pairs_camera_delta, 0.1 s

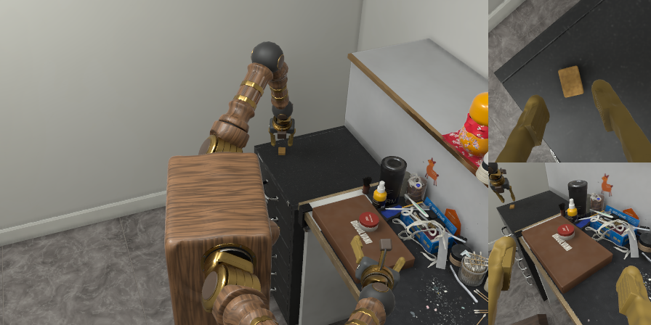R 316 215 1321, 23 -32 92, 90 44 -7, 100. L 140 -79 2068, 5 49 87, 100 3 -7, 45. Camera 1286, -2 -79 -62

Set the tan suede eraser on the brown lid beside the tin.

R: position x=+0 y=+0 z=+0 rotation rx=-0.1 ry=+0.1 rz=+0.0 | L: position x=-1 y=-2 z=+3 rotation rx=+0.3 ry=-0.3 rz=-0.3
